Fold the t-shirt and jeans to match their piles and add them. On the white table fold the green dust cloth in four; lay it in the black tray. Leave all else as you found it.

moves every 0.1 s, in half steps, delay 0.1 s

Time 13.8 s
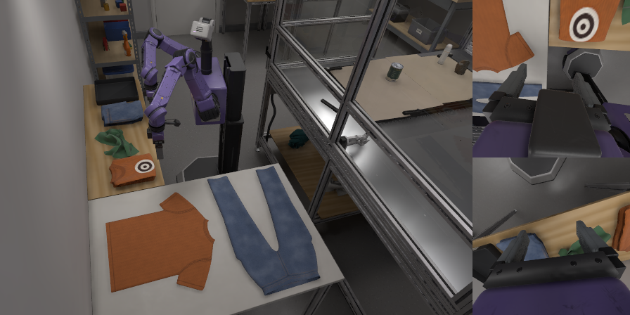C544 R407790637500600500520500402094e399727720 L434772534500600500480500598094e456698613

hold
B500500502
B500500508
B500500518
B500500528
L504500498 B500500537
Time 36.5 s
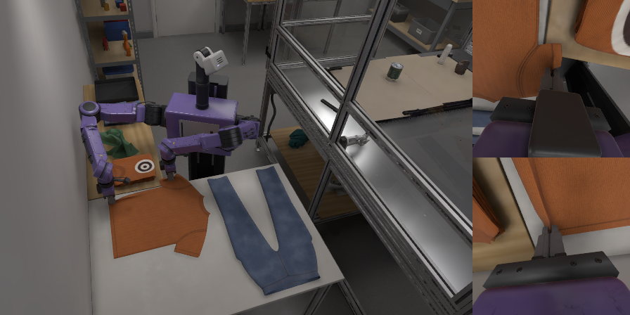C544 R380826498500600500532500405005e347755574 L443826539500600500467500594005e513731517

R500496500 L501482498
R501490498 L502464494
R501486496 L504450488
R502486494 L507448483
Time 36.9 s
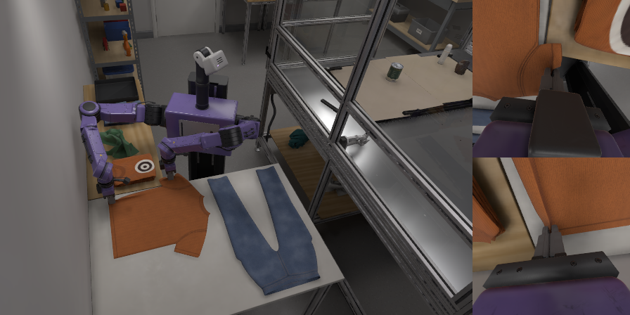C544 R380825498500600500533500405005e347755574 L443822538500600500467500594005e515729518

R503486492508500503500 L510450475506500502500e540494489
R505488489514500505500 L512452467514500505500
R506488485520500507500 L515456459520500507500
R508490481523500506500 L517460453523500506500
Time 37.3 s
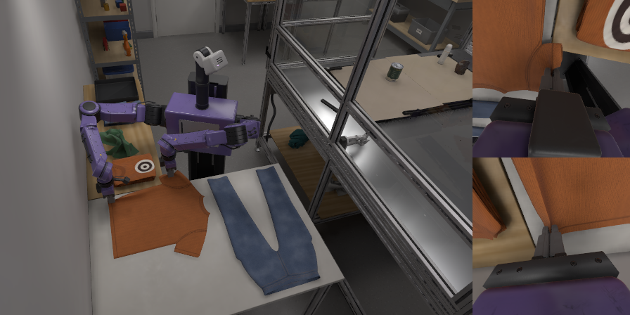C544 R380823497499600503532503405005e348753571 L444815535499600503467497594005e520728517

R508490481523500506500 L518464448523500506500
R507490480521500508500 L519468447523500506500
R506492482521500508500 L521472441521500508500e553536474
R507494480521500508500 L523478438521500508500
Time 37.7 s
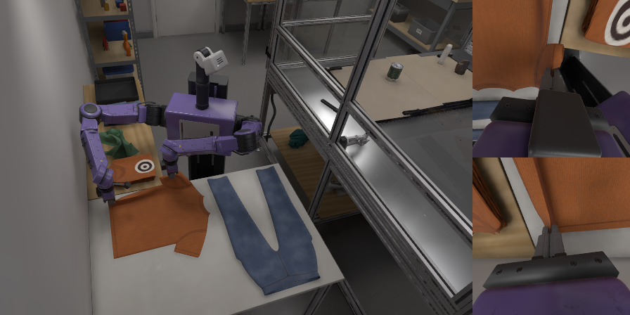C544 R382821493494598517532518407005e355747558 L447808525494598518468481593005e533733511

R508494479523500506500 L522484435523500509500
R508496476523500509500 L524492433523500506500
R508498476523500509500 L522496432523500506500
R508500476523498509500 L523502430523500506500
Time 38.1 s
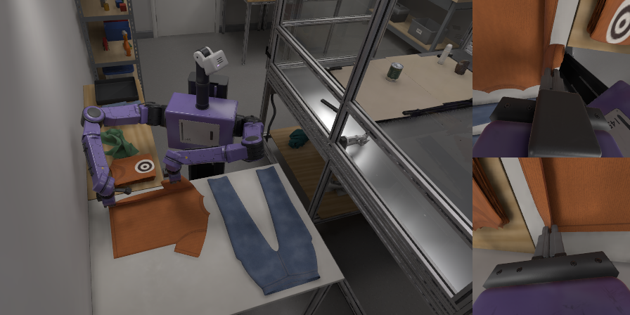C544 R383820490490595530531532410005e362744547 L451805514489595530469468589005e539739508

R509500477523500506500 L523508430521500508500e521548485
R508502479523500506500 L524514433521500508500
R508502479521500508500 L523518438521500508500
R507504480521500508500 L521524441523500506500
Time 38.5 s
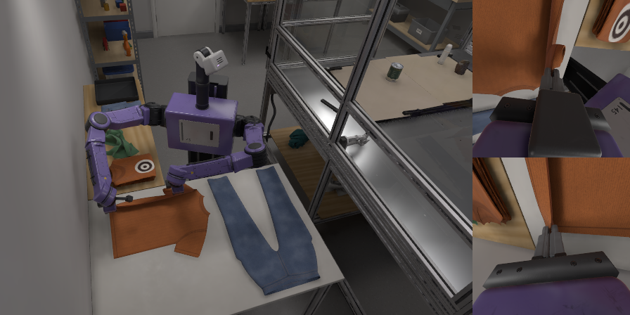C544 R384820486486590541529544415005e369744540 L455806504486590541471457585005e542745506

R506506482521500508500 L520528445523500506500
R505506484521500508500 L516534450523500506500
R503508485521500508500 L516538455521500508500
R505508486523500509500 L514542461521500508500
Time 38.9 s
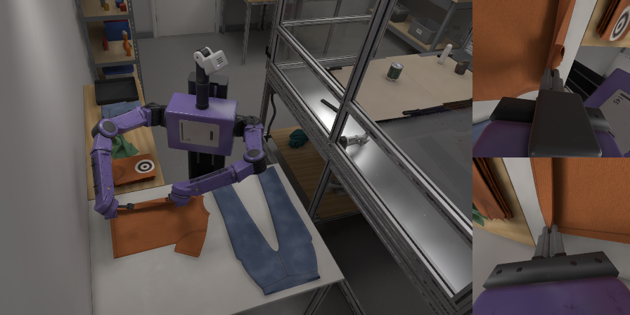C544 R385821483482583553527556421005e379746531 L458810494482583553473444578004e541753505

R505510489523500509500 L511544468521500508500
R504510491521498508500 L509546474521498508500
R503510492516498505500 L507548480518498506500
R502510497512500504500 L504548488512500504500
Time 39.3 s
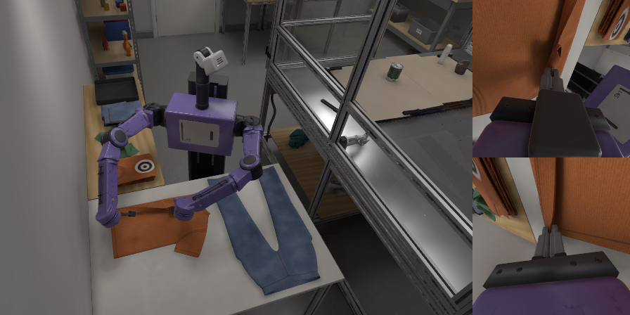C544 R386823481478573564524568431005e392753523 L460819488478573564476432569004e537763504

R501506498506500502500 L502534494
hold
hold
hold
